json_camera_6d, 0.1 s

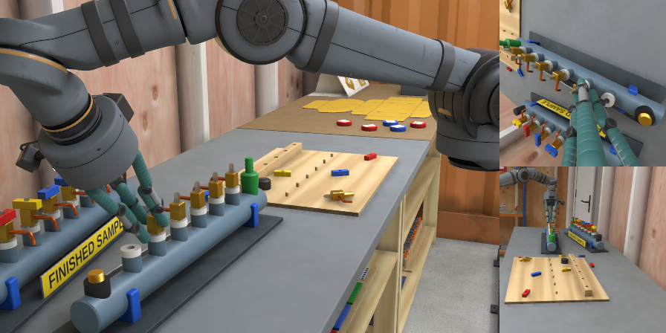R -140 77 799, 28 63 72, 61 46 -64, 23. Base. Camera 397, -2 -96 -27
{"arm": {"position": [-0.140, 0.077, 0.799], "rotation": [0.737, -0.625, 0.257, 0.613, 0.460, -0.642], "gripper": 0.023}, "base": [0.000, 0.000, 0.000]}

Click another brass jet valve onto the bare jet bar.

{"arm": {"position": [-0.140, 0.075, 0.799], "rotation": [0.734, -0.629, 0.256, 0.615, 0.456, -0.643], "gripper": 0.034}, "base": [0.000, 0.000, 0.000]}
